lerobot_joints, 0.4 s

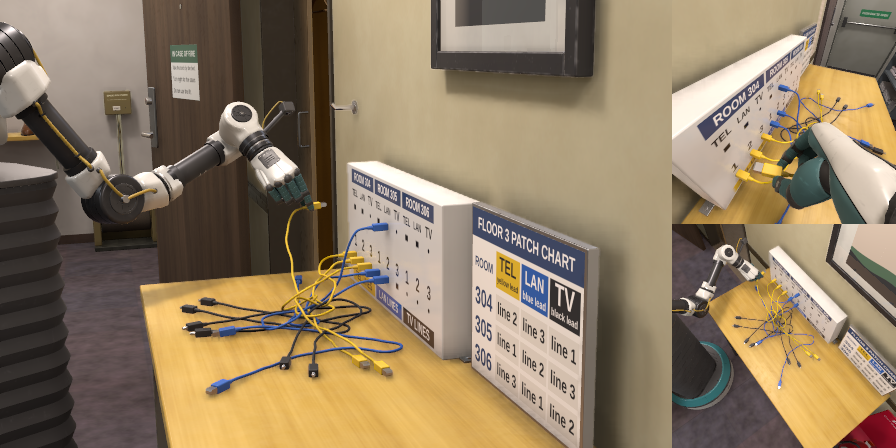R joints 29 8 83 -38 -98 113, 527 -419 176, 47 -21 -86, -44 -90 -3, 1, tips 14 36 124, 16 59 125, 7 45 63, -10 43 56, -22 42 51. Torso joints 444. Base. Camera -727 -1791 496, 68 70 -19, 71 -70 -2
{"j1.pos": 28.7, "j2.pos": 7.6, "j3.pos": 83.4, "j4.pos": -38.2, "j5.pos": -98.4, "j6.pos": 113.3, "grip.pos": 1, "thumb_x.pos": 14.0, "thumb_y.pos": 35.7, "thumb_z.pos": 123.6, "index_x.pos": 16.5, "index_y.pos": 58.8, "index_z.pos": 125.4, "middle_x.pos": 6.6, "middle_y.pos": 45.3, "middle_z.pos": 62.7, "ring_x.pos": -10.5, "ring_y.pos": 42.9, "ring_z.pos": 56.0, "little_x.pos": -21.9, "little_y.pos": 41.7, "little_z.pos": 51.2, "t1.pos": 443.9, "forward.pos": 0.0, "left.pos": 0.0, "turn_left.pos": 0.0}

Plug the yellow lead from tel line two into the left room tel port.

{"j1.pos": 38.0, "j2.pos": 8.7, "j3.pos": 65.7, "j4.pos": -38.8, "j5.pos": -96.7, "j6.pos": 123.0, "grip.pos": 0, "thumb_x.pos": 19.6, "thumb_y.pos": 64.7, "thumb_z.pos": 110.5, "index_x.pos": 21.7, "index_y.pos": 27.8, "index_z.pos": 109.4, "middle_x.pos": 6.6, "middle_y.pos": 45.3, "middle_z.pos": 62.6, "ring_x.pos": -10.7, "ring_y.pos": 43.3, "ring_z.pos": 55.8, "little_x.pos": -21.1, "little_y.pos": 40.8, "little_z.pos": 52.0, "t1.pos": 443.9, "forward.pos": 0.0, "left.pos": 0.1, "turn_left.pos": 0.0}
